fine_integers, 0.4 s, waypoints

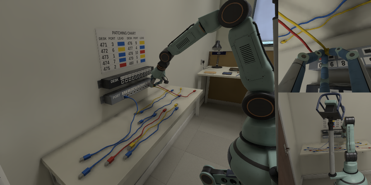R 541 -94 130, 51 -21 -83, 73 62 29, 8, tips 0 -8 146, 16 11 144, -8 5 148. Base. Camera 43 728 413, 57 -75 -33, -80 -59 -6
54127,-9354,13004,11610,22772,695,812,0,-760,14624,1601,1086,14424,-777,500,14790,0,0,0

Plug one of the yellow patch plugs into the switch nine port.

53832,-9417,13002,11614,22845,562,0,0,412,13930,71,-84,13503,-376,862,14739,3,16,0
